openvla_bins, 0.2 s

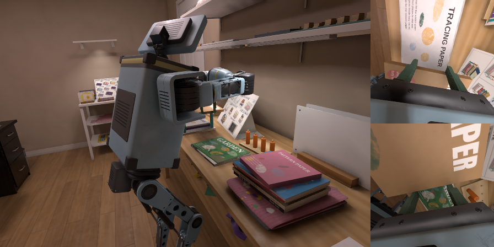R 142 -73 1293, 9 96 25, 97 -14 20, 70. L 71 -162 1570, 5 93 36, 97 -13 20, 70. Base. Camera 535, -7 -95 -31

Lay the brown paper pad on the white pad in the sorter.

128 128 128 128 128 128 162 128 128 128 128 128 128 163 136 153 138
